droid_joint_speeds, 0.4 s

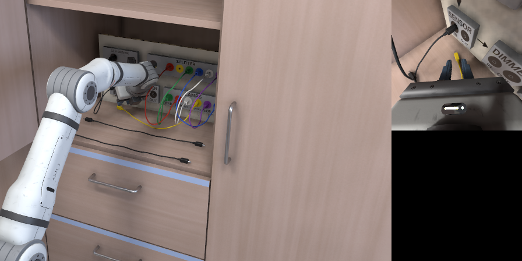R joints 1 34 73 50 51 -78, 781 126 46, 45 59 -67, 80 -61 0, 24. Torso joints 316. Base. Camera -530 -619 655, 85 31 -43, 36 -93 5

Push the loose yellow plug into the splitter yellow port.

[-0.11, 0.13, -0.09, -0.04, -0.15, 0.14, 0.78, 0.000, 0.000, 0.000, 0.000]
